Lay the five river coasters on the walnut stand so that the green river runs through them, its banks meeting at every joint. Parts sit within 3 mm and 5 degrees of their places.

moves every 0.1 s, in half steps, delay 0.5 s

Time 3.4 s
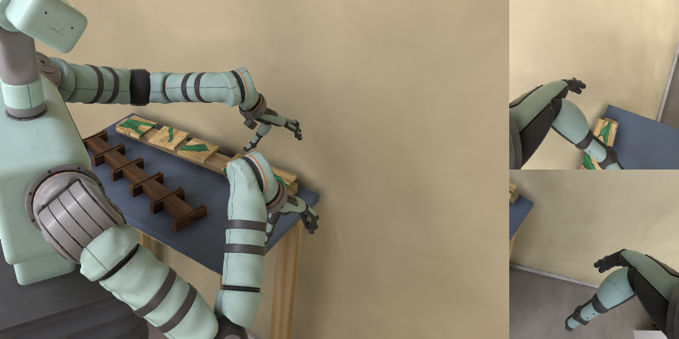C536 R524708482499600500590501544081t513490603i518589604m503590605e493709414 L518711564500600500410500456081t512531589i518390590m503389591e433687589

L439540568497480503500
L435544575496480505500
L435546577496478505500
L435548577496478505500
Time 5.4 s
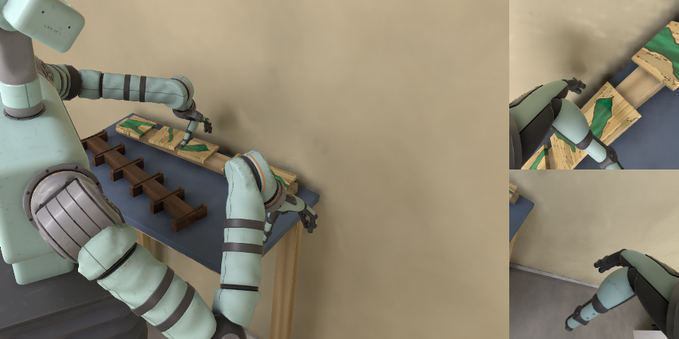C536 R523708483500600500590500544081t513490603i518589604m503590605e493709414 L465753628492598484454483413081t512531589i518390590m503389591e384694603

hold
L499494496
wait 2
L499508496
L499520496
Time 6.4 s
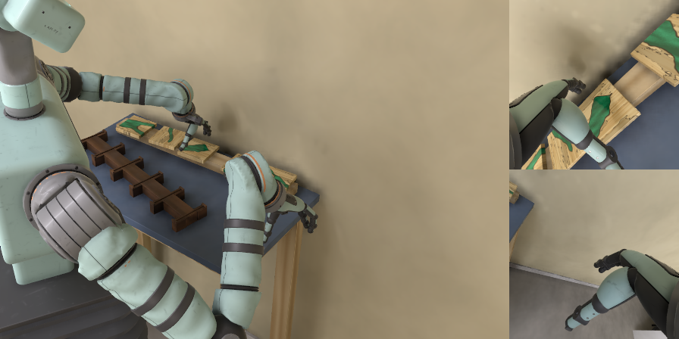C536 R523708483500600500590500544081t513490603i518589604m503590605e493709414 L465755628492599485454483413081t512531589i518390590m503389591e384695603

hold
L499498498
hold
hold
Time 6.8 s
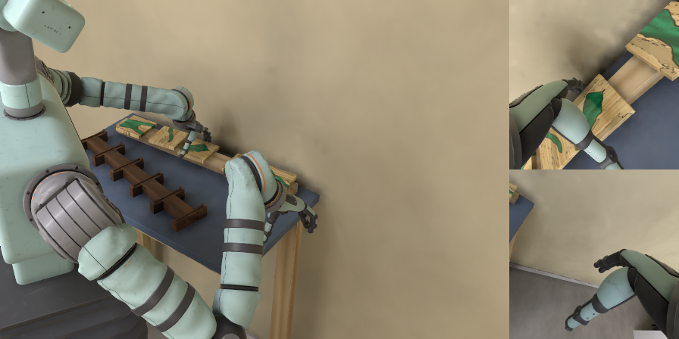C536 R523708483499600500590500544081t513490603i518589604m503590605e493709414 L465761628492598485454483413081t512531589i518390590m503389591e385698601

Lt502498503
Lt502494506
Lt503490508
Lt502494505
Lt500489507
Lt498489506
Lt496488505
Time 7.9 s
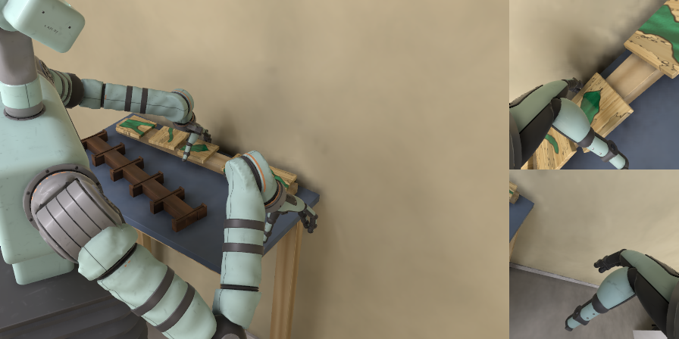C536 R523708483499600500590500544081t513490603i518589604m503590605e493709414 L465762628492599485454483413081t515519600i518390590m503389591e385698601

Lt500487502
Lt500487501
Lt501487501
Lt501487500
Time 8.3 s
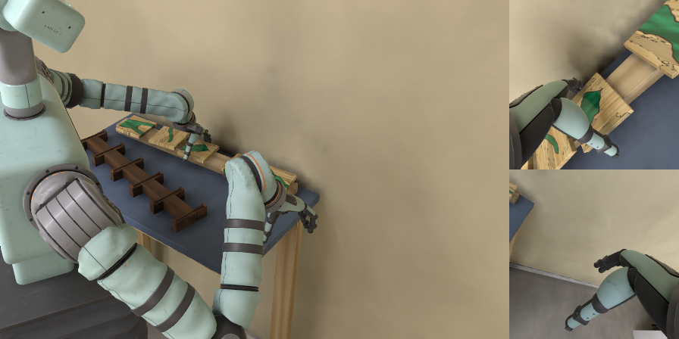C536 R523708483500600500590500544081t513490603i518589604m503590605e493709414 L465762628492599485454483413081t509504605i518390590m503389591e385698601

Lt503488500
Lt502488500i500502501
Lt501490500i500504502m500502501
L499490498t501491500
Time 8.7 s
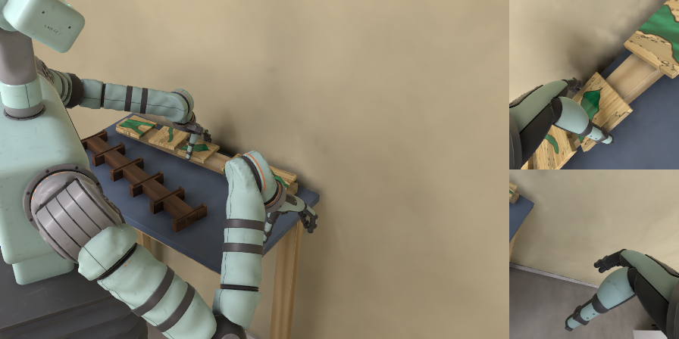C536 R523708483499600500590500544081t513490603i518589604m503590605e493709414 L465762628492599485454483413081t509490607i518389589m503389591e385698601

L498482499i500504503
L498474499
L499468498
L498470493
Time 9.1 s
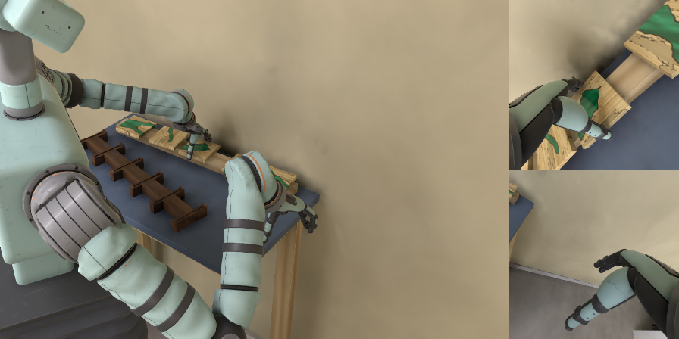C536 R523708483500600500590500544081t513490603i518589604m503590605e493709414 L465762628492598485454483413081t510486607i518387588m503387590e385698601

L497478489
L499486489498500499500
hold
hold
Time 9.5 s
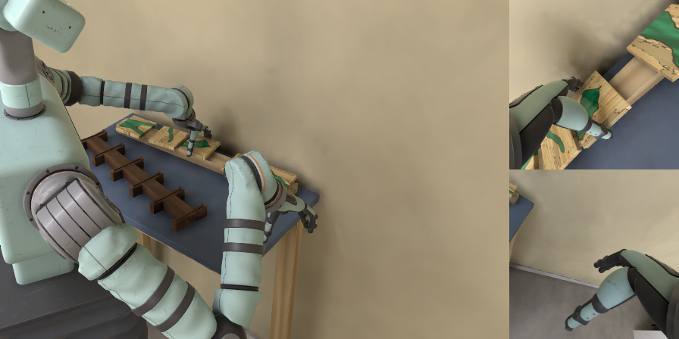C536 R523708483499600500590500544081t513490603i518589604m503590605e493709414 L465758628492598485454483413081t511486607i518387587m503387590e384697602

hold
L497492489
L494488476500504500500
L491488458500506500500
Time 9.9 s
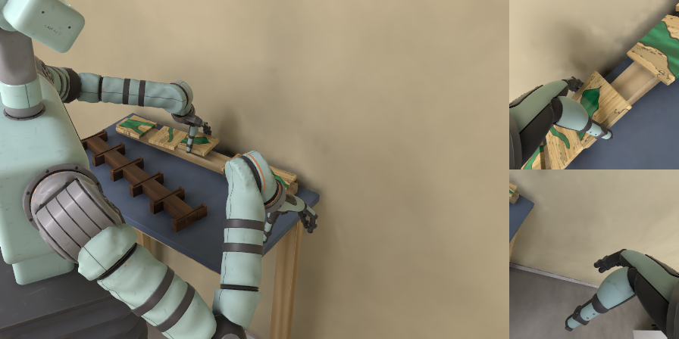C536 R523708483500600500590500544081t513490603i518589604m503590605e493709414 L465755626492598484454482413081t511486607i518387587m503387590e383696602

L488490440500508500500
L486492423500512500500
L484496408500514500500
L483496398500516500500
L480498393499516502500
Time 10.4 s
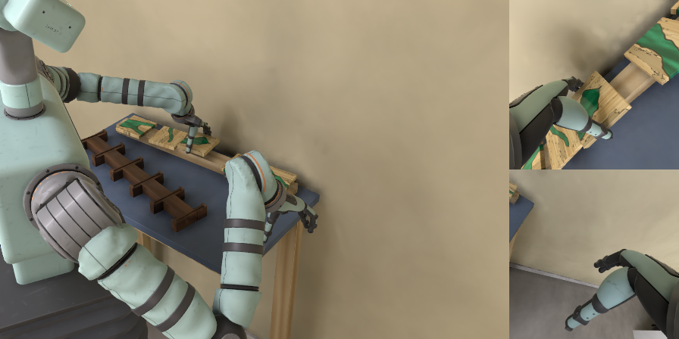C536 R523708483499600500590500544081t513490603i518589604m503590605e493709414 L464754623492598484452482414081t511486607i518387587m503387590e382695602

L481498391498516501500
L480498393498516501500e502520486
L482498395498516501500
L484502402500514500500
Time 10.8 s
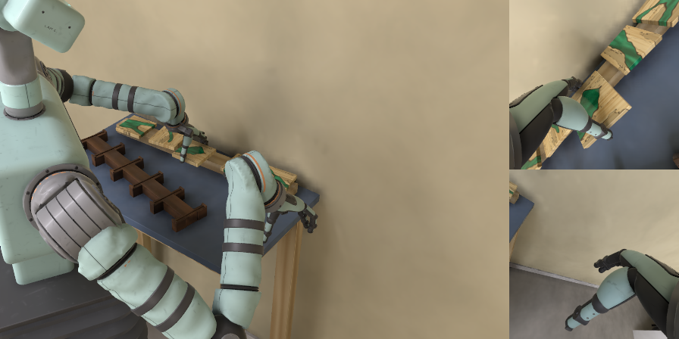C536 R523708483499600500590500544081t513490603i518589604m503590605e493709414 L461753608491598485446483418081t511486607i518387587m503387590e378697601

L485508419500512500500
L488512439498510501500
L494518463498506501500
L497520487
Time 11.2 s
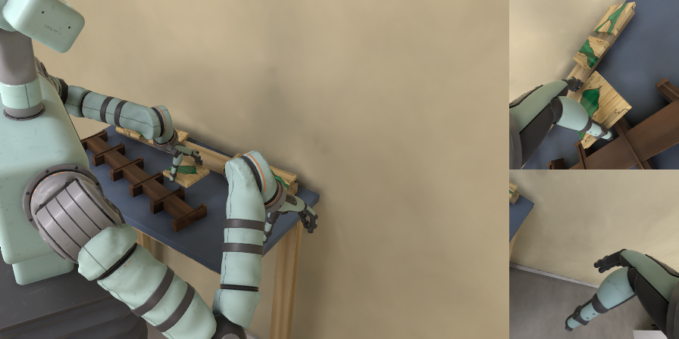C536 R523708483499600500590500544081t513490603i518589604m503590605e493709414 L457753585489598486436482425081t511486607i518387587m503387590e377701598

L499512498
hold
L498498499
hold
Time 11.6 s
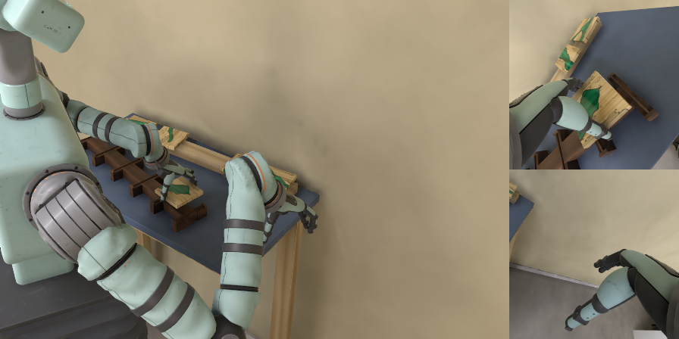C536 R523708483499600500590500544081t513490603i518589604m503590605e493709414 L454755567487598487430482432081t511486607i518387587m503387590e378708593

hold
hold
L498498499
L498498501
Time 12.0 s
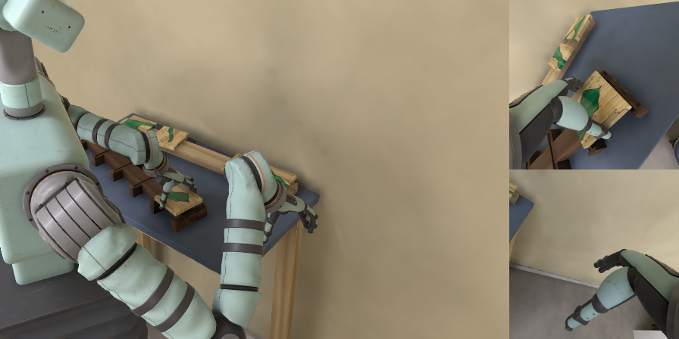C536 R523708483499600500590500544081t513490603i518589604m503590605e493709414 L454758565486598487429481432081t511486607i518387587m503387590e378709592

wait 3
L499498498
L499502496
L499506498
L498506499502502499500
L498508499
L499508498500500500500
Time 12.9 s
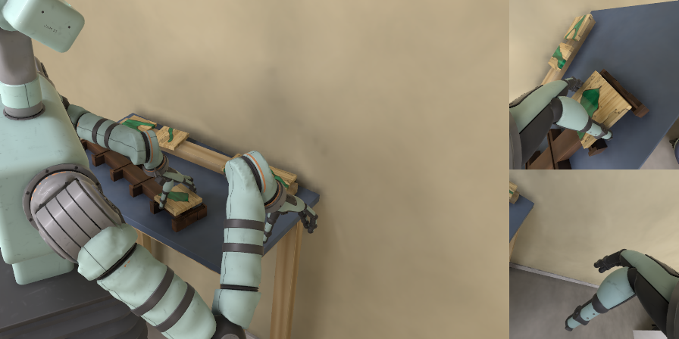C536 R523708483499600500590500544081t513490603i518589604m503590605e493709414 L454759566486598487429481432081t511486607i518387587m503387590e378709592

L499504498
hold
hold
L499496498
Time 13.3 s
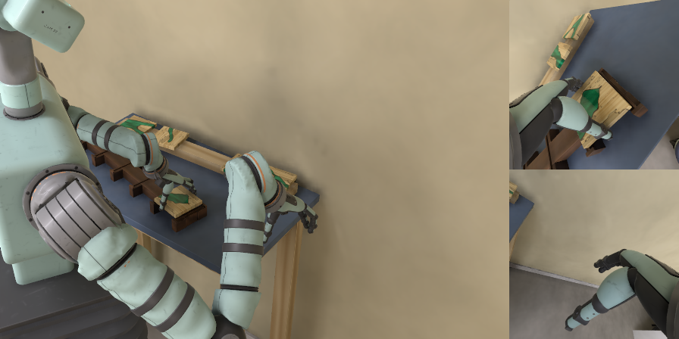C536 R523708483499600500590500544081t513490603i518589604m503590605e493709414 L454760565487598487428482433081t511486607i518387587m503387590e377710592

L499492498
L499494498500498500500
L499496498500498500500
L499500498
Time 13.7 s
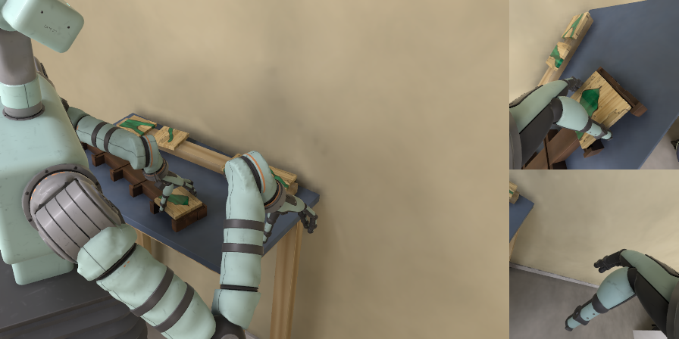C536 R523708482500600500590500544081t513490603i518589604m503590605e493709414 L454761565487598488428482433081t511486607i518387587m503387590e377710591

L499504498
L499504498
hold
hold
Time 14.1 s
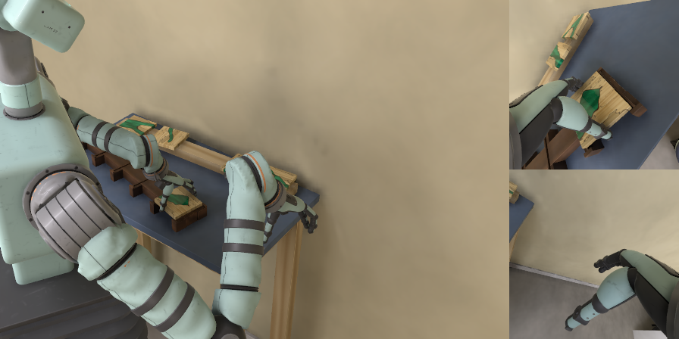C536 R523708483499600500590501544081t513490603i518589604m503590605e493709414 L454761565487598487429482432081t511486607i518387587m503387590e378710591

Lt501496500i500502502m500501501
Lt500501500i500500501m500500501
L500498500i500501500m500501500
L501494502t500501500i500501500m500501500
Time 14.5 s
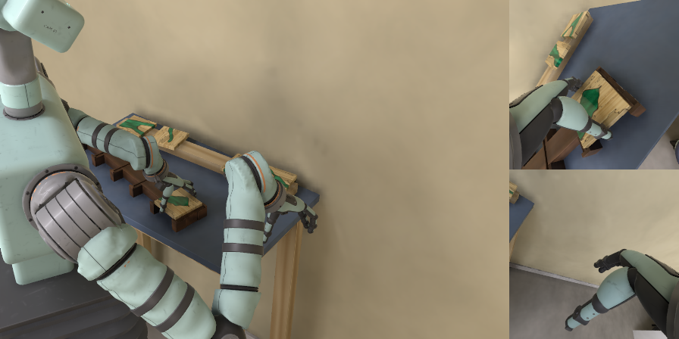C536 R523708483499600500590500544081t513490603i518589604m503590605e493709414 L454762565487598487429482432081t511486607i518386587m503387590e378711591

L501482502t500502500
L501468504t500502499
L493454517500498500500t501502497i500501501e498478520
L484448535500494500500t501506497i500502502m500501501e485464531
L472460563500492500500t502513497e463448535
L461474587500492500500t498518499m500501501
L453486599500492500500t501523495i500501501
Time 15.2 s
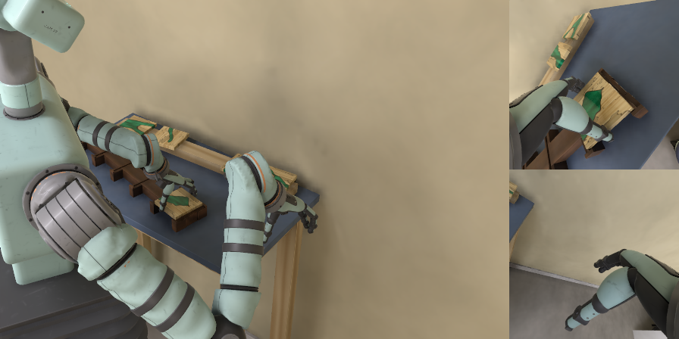C536 R523708483499600500590500544081t513490603i518589604m503590605e493709414 L455759566487598487429482432081t511489607i518387587m503388590e378710591

L452496603500490500500t501525490m500501500
L452498605502490501500t501523486
L452496605502490501500t501516489
L454498603502490499500
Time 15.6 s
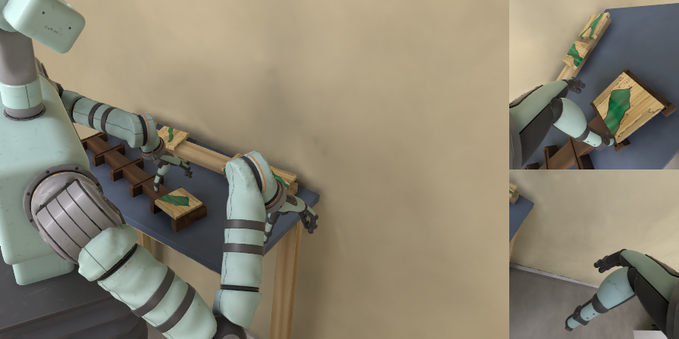C536 R523708483499600500590500544081t513490603i518589604m503590605e493709414 L450751576487598486432481429081t512497604i518389589m503388590e374702597

L454498605502490499500t500503496
L454496605500490500500t500501498
L454496603500490500500
L452498603502490501500
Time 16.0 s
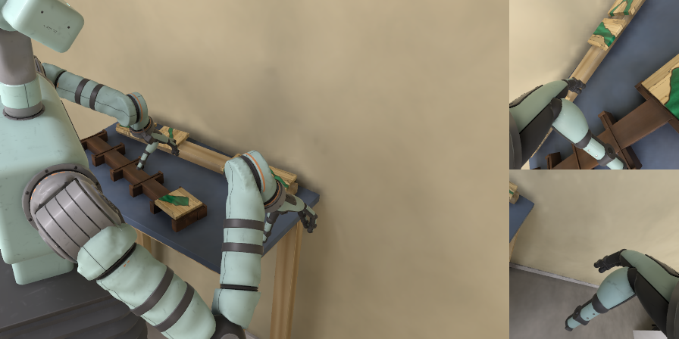C536 R523708483500600500590500544081t513490603i518589604m503590605e493709414 L440750599488598485437481424081t513526594i518390590m503389591e360686602

L452498603502490501500
L455496602502492499500
L456498596502492499500
L462504583502492501500
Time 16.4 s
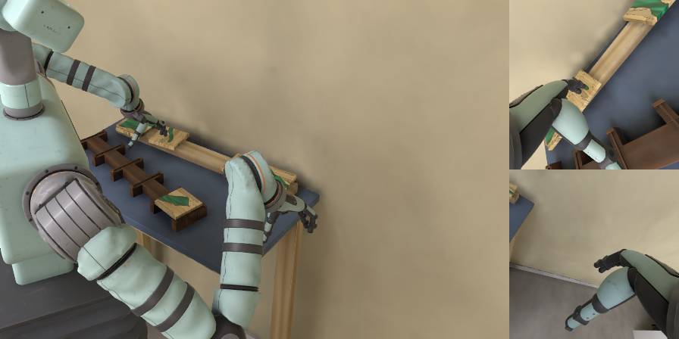C536 R523708483499600500590500544081t513490603i518589604m503590605e493709414 L430750623490598484443481420081t513531589i518390590m503389591e353673604

L470510562502494501500
L483518532502496501500
L495522509
L501514498
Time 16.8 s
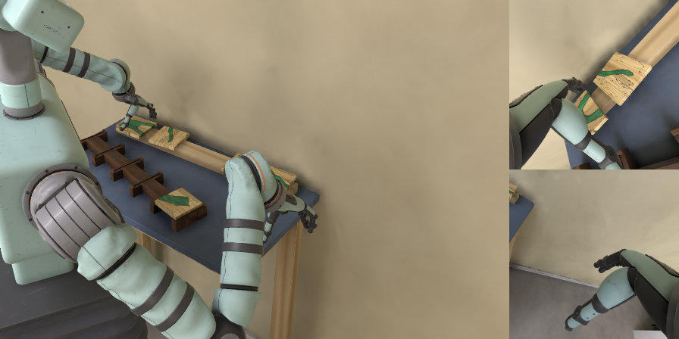C536 R523708483499600500590500544081t513490603i518589604m503590605e493709414 L420750646491598484448482416081t513531589i518390590m503389591e352668604

hold
L499498496
hold
hold
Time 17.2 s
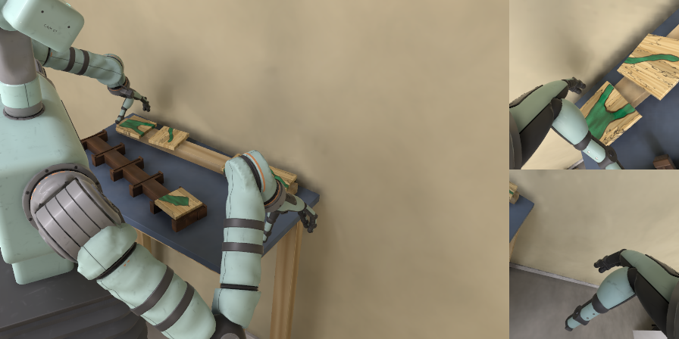C536 R523708483500600500590500544081t513490603i518589604m503590605e493709414 L415754658492598484452482414081t513531589i518390590m503389591e354672604

hold
hold
L499496496
hold
hold
